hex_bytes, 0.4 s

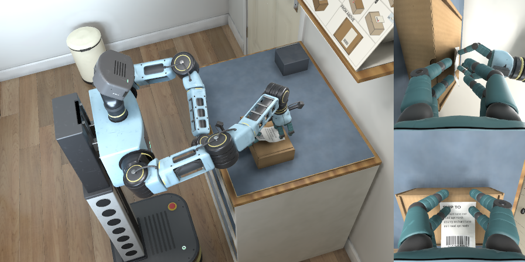R 207 1321 1017, 16 99 4, 25 0 -97, 36, tips 18 -26 131, 19 26 131, -19 26 131, -19 -26 131. L 94 1303 992, 88 29 37, 27 -96 11, 20, tips 18 16 131, 19 -21 131, -19 -18 132, -19 16 131. Base. Camera 1422, -8 78 62, 100 10 0

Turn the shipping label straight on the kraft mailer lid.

7E080D800800800800AF48008008008008008008008008008008008009DA7EA618800800800D988008008008008267FA800800800800800800800800800
